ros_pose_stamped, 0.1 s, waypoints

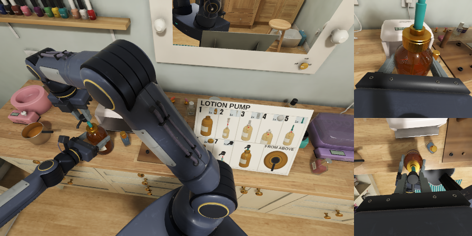R 546 -60 245, 0 0 -100, -75 -66 0, 28. L 549 -68 103, 39 -86 -34, -91 -41 0, 78. Base. Head -42 53. Camera 29 -49 750, 45 -41 -80, -67 -74 0
right_pose: {position: {x: 0.5458, y: -0.0595, z: 0.2448}, orientation: {x: 0.911, y: -0.411, z: 0.000, w: 0.001}}
right_gripper: {position: 0.0285}
left_pose: {position: {x: 0.5487, y: -0.0677, z: 0.1027}, orientation: {x: 0.686, y: -0.443, z: 0.484, w: 0.313}}
left_gripper: {position: 0.0784}
base: {forward: 0.0000, left: 0.0000, turn_left: 0.000}
head: {pan: -0.738, tilt: 0.920}

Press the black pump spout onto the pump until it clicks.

right_pose: {position: {x: 0.5458, y: -0.0601, z: 0.2447}, orientation: {x: 0.913, y: -0.409, z: 0.001, w: 0.001}}
right_gripper: {position: 0.0205}
left_pose: {position: {x: 0.5488, y: -0.0673, z: 0.1027}, orientation: {x: 0.691, y: -0.441, z: 0.483, w: 0.308}}
left_gripper: {position: 0.0720}
base: {forward: -0.0002, left: 0.0001, turn_left: 0.000}
head: {pan: -0.727, tilt: 0.917}
